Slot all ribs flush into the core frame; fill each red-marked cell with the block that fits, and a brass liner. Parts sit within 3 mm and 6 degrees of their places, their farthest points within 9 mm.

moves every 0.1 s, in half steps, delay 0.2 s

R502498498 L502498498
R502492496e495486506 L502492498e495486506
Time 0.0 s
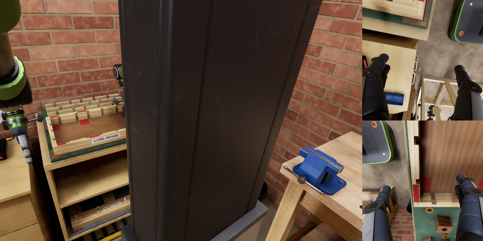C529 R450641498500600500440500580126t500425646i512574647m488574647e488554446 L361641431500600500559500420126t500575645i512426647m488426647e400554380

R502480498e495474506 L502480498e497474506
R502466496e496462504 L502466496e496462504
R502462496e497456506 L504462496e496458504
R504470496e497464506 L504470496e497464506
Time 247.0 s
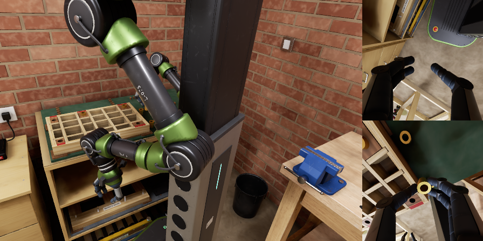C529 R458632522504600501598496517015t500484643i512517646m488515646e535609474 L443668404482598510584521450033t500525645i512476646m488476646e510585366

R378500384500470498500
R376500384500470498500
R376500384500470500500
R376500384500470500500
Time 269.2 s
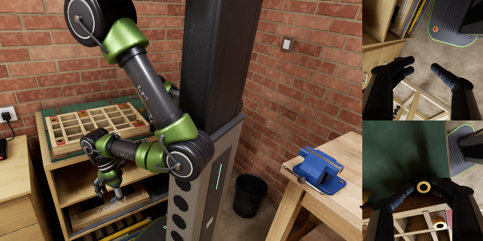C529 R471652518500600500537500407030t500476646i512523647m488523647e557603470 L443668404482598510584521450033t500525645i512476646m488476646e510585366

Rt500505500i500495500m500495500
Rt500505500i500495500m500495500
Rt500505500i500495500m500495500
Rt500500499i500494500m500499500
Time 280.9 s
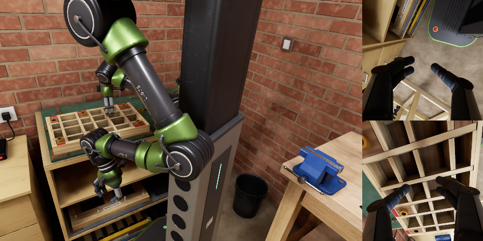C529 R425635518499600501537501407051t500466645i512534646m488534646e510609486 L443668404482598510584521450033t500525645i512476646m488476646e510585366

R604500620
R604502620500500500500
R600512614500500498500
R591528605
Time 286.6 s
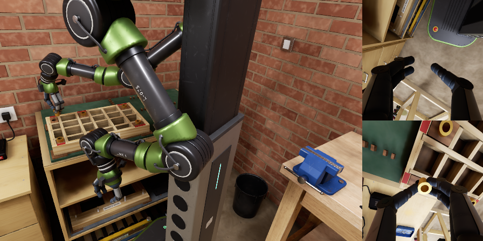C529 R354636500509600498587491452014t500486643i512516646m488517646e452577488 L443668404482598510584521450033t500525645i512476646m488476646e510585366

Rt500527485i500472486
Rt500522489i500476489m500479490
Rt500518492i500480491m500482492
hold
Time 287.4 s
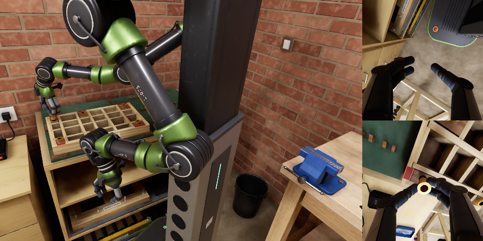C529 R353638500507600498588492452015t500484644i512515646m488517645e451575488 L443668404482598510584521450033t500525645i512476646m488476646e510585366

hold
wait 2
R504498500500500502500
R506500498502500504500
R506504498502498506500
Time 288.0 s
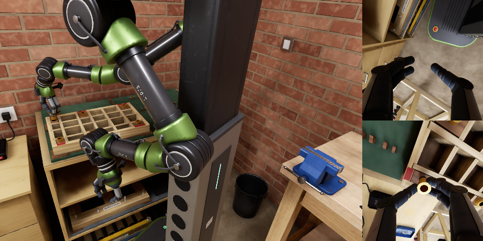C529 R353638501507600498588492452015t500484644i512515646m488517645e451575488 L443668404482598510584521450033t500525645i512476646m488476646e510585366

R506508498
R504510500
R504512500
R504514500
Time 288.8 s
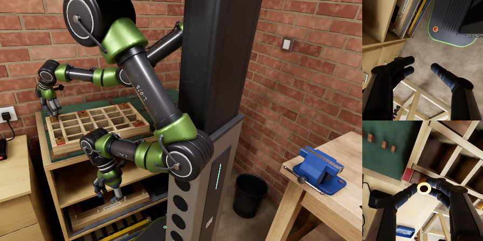C529 R354640500505600499588496453014t500484644i512515646m488516645e453577488 L443668404482598510584521450033t500525645i512476646m488476646e510585366

R508524499
R508526499
R502498500500500500500
hold
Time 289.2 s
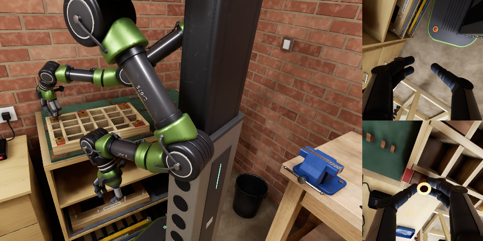C529 R354641500504600499588496453014t500485644i512515645m488516645e453577488 L443668404482598510584521450033t500525645i512476646m488476646e510585366

R500494500
hold
hold
hold
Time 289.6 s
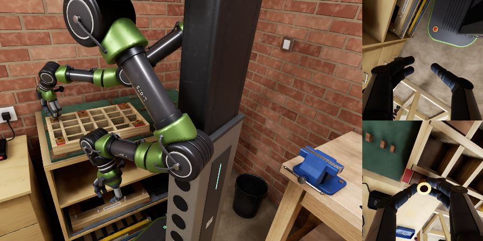C529 R354642500505600499588495453014t500485644i512515646m488516645e453577488 L443668404482598510584521450033t500525645i512476646m488476646e510585366

Rt500525488i500477490m500480491
R502494500t500511496i500490497m500491497
R502482500t500499500i500501500m500501500
R502472500t500498500i500502500m500502500
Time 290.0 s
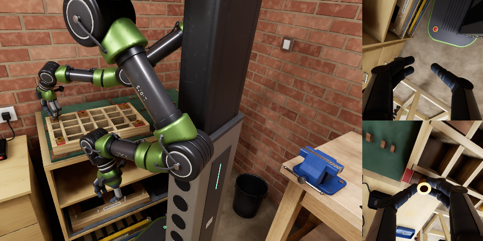C529 R354641500504600499588496453015t500484644i512515646m488516645e453577488 L443668404482598510584521450033t500525645i512476646m488476646e510585366

R498468502500500502500t500497500i500503500m500503500
R494470504502500504500t500497500i500503500m500503500
R483480511503500510500t500493500i500508500m500507500
R475490514505500512500m500505500
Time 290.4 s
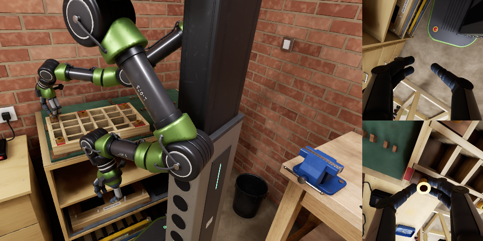C529 R353637501504600499588497453022t500480645i512519646m488520646e453577488 L443668404482598510584521450033t500525645i512476646m488476646e510585366

R477498514503500512500t500495501m500504501
R485504511503500508500t500497501m500502501
R495512506
R502518502t500499500
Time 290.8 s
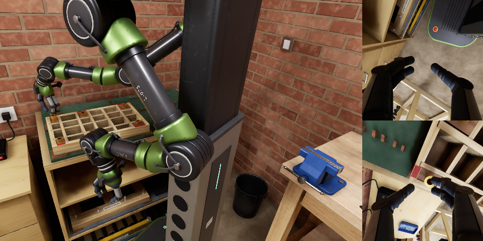C529 R349636503498600501588502453034t500474645i512526646m488525646e452576488 L443668404482598510584521450033t500525645i512476646m488476646e510585366

R506522500500500502500
R508530499
R508538501i500501501
R510542501i500503502m500504502
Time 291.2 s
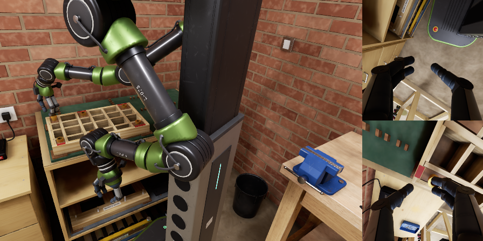C529 R349637503497600502588504453034t500473646i512524645m488524646e452576488 L443668404482598510584521450033t500525645i512476646m488476646e510585366

R514548503i500505503
R516554503m500506503
R514552503i500507504m500507503
Ri500507503m500508503
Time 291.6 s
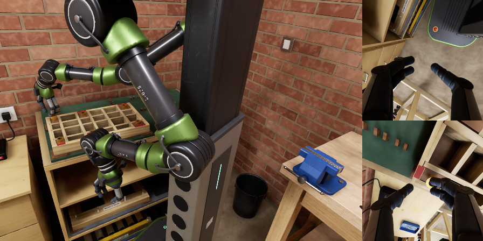C529 R350641503497600501588503453032t500473645i512522645m488522645e452576488 L443668404482598511584521450033t500525645i512476646m488476646e510585366

R510534503i500507504m500508504
R508530503i500508504m500509504
R502516504i500509504m500510504
R498500502i500510504m500511504
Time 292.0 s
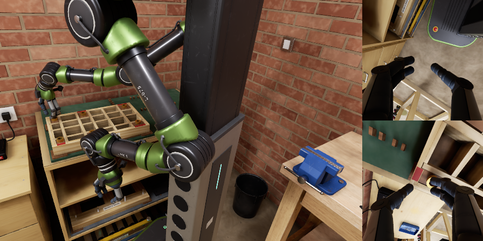C529 R349641503497600501588504453033t500473645i512523645m488523645e452576488 L443668404482598511584521450033t500525645i512476646m488476646e510585366

R498498502
Ri500509503m500510503
hold
Ri500505501m500506501
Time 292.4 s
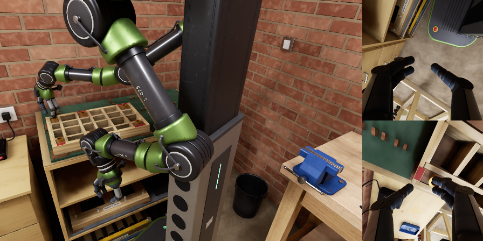C529 R348640503497600501588503453038t500473645i512528648m488529648e451575489 L443668404482598510584520450033t500525645i512476646m488476646e510585366

R508504497i500503500m500504500
Ri500502499m500502499
R504494500t500492500i500509499m500509499
R504472500t500484500i500519498m500519498
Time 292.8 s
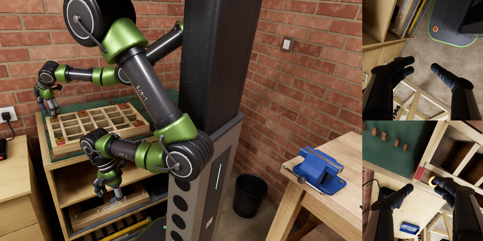C529 R349640503497600501588503453041t500473645i512531648m488531648e452576488 L443668404482598510584521450033t500525645i512476646m488476646e510585366

R506440496t500484500i500518498m500519498
R509408491i500507499m500507499
R516392479i500499500m500498500
R525388464i500496500m500495500
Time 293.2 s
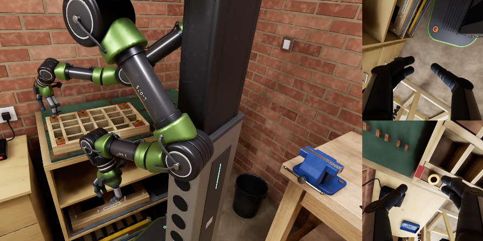C529 R349633503497600502588504453074t500457646i512547647m488548647e453577488 L443668404482598510584521450033t500525645i512476646m488476646e510585366

R530402455m500496500
R530420453
R525446466
R516470479
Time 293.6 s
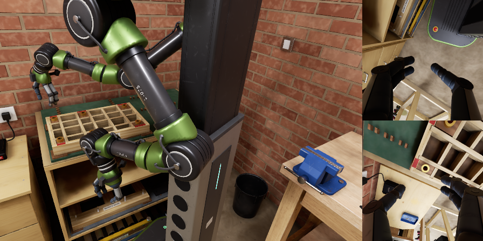C529 R353616496496600502588504453071t500456646i512544647m488543647e455579485 L443668404482598510584521450033t500525645i512476646m488476646e510585366

R509488491
hold
hold
hold
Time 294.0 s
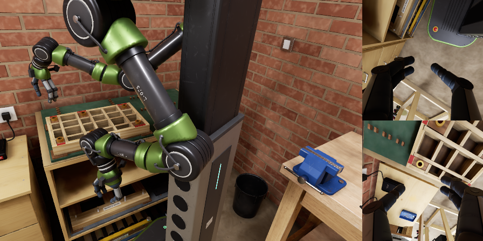C529 R354613494497600502588504453071t500456645i512544647m488543647e455580484 L443668404482598510584521450033t500525645i512476646m488476646e510585366

hold
hold
hold
hold
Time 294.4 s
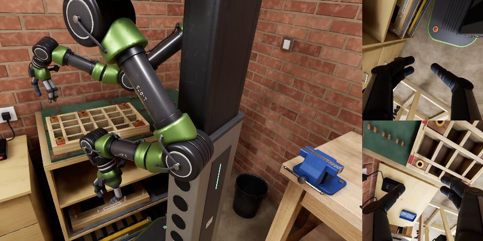C529 R354613494497600502588504453071t500456645i512544647m488543647e455580484 L443668404482598510584521450033t500525645i512476646m488476646e510585366

hold
hold
hold
hold
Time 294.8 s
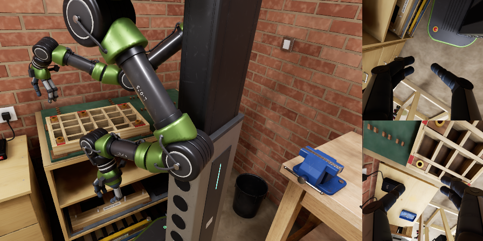C529 R354613494497600502588504453071t500456645i512544647m488543647e455580484 L443668404482598510584521450033t500525645i512476646m488476646e510585366

done
